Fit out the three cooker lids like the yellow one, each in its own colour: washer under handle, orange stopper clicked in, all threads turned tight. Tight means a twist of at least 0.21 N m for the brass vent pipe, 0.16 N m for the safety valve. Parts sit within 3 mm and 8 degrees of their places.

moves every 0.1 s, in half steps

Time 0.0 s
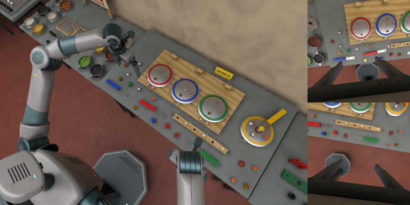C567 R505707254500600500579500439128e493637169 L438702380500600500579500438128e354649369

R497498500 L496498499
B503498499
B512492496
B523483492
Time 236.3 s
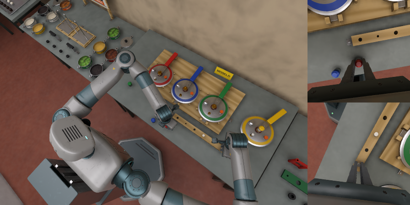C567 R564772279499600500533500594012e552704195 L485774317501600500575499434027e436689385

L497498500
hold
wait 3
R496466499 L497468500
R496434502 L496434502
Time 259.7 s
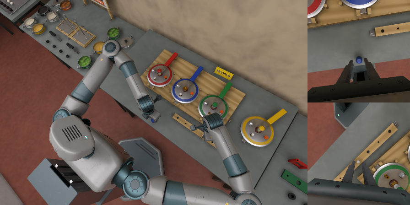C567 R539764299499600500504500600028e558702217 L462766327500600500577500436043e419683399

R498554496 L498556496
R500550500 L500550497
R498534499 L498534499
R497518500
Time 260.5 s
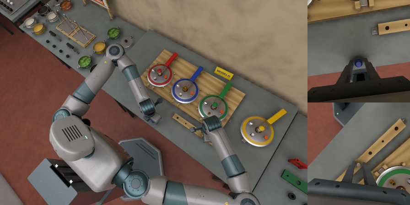C567 R539772299499600500504500600028e558706217 L462775327500600500577500436043e421691398

R498498499498500499471 L497498500500500500460
L497498500500500500460
L497498500500500500462
hold
R497498500
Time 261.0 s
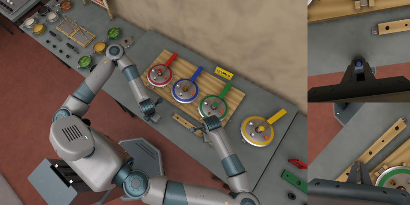C567 R539772299500600499504501600012e558706217 L462775327500600500577500436027e421691399

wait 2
R497466500 L497466500e497470497
R497434503 L500434503
R503400521 L509400511
R512386544e508454552 L523388522e484452500
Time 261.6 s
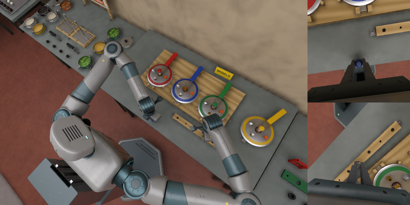C567 R539765300500600500504501600012e558703218 L463767327500600500577500436027e420684398

R525378587e510448593 L546388542e476438503
R538380622 L566402562e480450502
R543408640 L586430581e487464500
R542446639 L599462593e497492500
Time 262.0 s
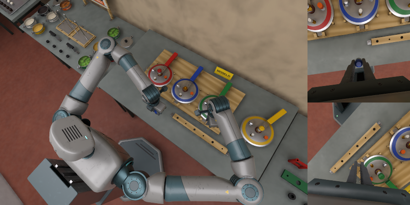C567 R545746316499600499504501600012e560695235 L472751336499600500577500436027e416676399

R534486611 L607484600
R525516582 L610494602
R513542546 L611498601
R506560521 L610500602
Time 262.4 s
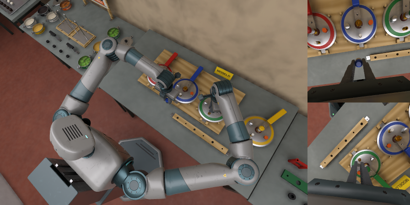C567 R550745331499600499504501600012e559694249 L488749350499600499577500436027e419678398

R500560506 L612500603
R497550500 L610500602
R497534500 L599500593
R496518499 L586500581
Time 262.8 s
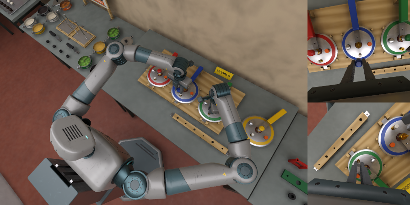C567 R550755333500600499504501600012e559699249 L508749368499600499577500436027e427681392

R496508499 L563504562
L544508543
R497498500 L525512524
L509516511
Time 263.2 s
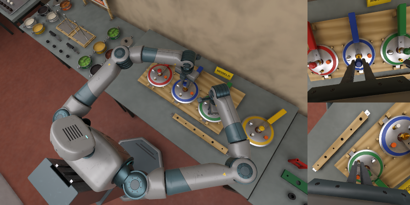C567 R550757332500600499504501600012e559699249 L517750376499600499577500436027e432684388

L502514504
L497512500
hold
L497504497
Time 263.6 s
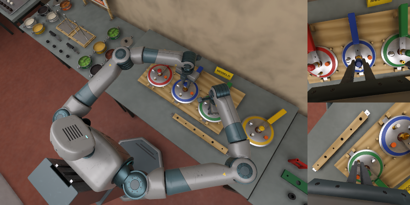C567 R550757333500600499504501600012e559699249 L518752377500600500577500436027e433685388

hold
hold
L497498500
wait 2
R498504499 L496504499
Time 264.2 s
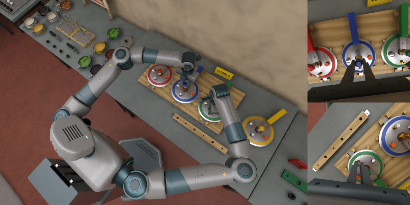C567 R550757333500600499504501600012e559699249 L518753377500600500577500436027e433685388

R500512497 L494510498
R501516496 L494514498
R500516497 L496516499
R498516499 L496518499
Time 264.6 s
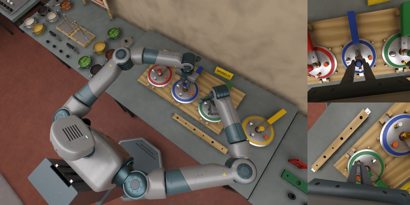C567 R551759332500600499504501600012e559700249 L517755377500600500577500436027e433686388

R496518499 L496520499
R496520499 L497522500
R496520499 L497520500
R497514500 L498514499
